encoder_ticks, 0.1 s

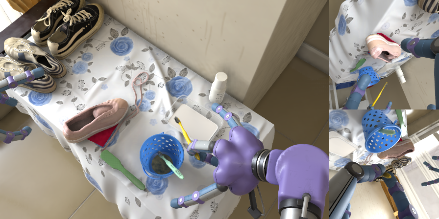R joints 3 15 76 86 -88 -74, 522 -210 209, 18 67 -72, 2 73 68, 1, tips 0 -11 178, 121 0 175, 0 10 179, -121 0 175. L joints -6 16 78 72 -64 -131, 512 265 150, 40 -48 -79, 64 76 -13, 84, tips 0 52 179, 144 0 160, 0 -51 179, -146 0 157. Camera 263 -214 953, 42 13 -90, 28 -96 -1
2080,2219,2907,3029,1045,1207,1,0,-11,178,121,0,175,0,10,179,-121,0,175,1982,2229,2939,2862,1323,554,84,0,52,179,144,0,160,0,-51,179,-146,0,157

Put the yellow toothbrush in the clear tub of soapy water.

2104,2206,2846,2984,1127,1053,0,0,-1,173,118,0,176,0,-5,170,-118,0,176,1982,2229,2938,2863,1323,553,83,0,52,179,147,0,156,0,-52,179,-147,0,156
